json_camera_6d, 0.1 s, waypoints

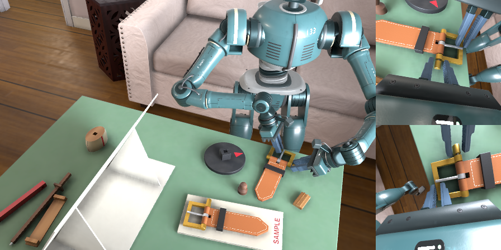R 346 87 1332, 39 80 45, -48 60 -65, 12. L 390 146 1266, -65 26 72, 47 -59 65, 25. Base. Camera 979, 0 -74 -67
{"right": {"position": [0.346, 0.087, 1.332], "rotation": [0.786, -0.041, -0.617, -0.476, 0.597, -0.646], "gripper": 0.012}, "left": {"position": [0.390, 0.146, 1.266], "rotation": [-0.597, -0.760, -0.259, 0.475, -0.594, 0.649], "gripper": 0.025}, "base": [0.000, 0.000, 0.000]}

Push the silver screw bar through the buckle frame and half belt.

{"right": {"position": [0.347, 0.087, 1.332], "rotation": [0.788, -0.039, -0.614, -0.473, 0.600, -0.645], "gripper": 0.000}, "left": {"position": [0.390, 0.147, 1.266], "rotation": [-0.588, -0.763, -0.267, 0.475, -0.594, 0.650], "gripper": 0.025}, "base": [0.000, 0.000, 0.000]}
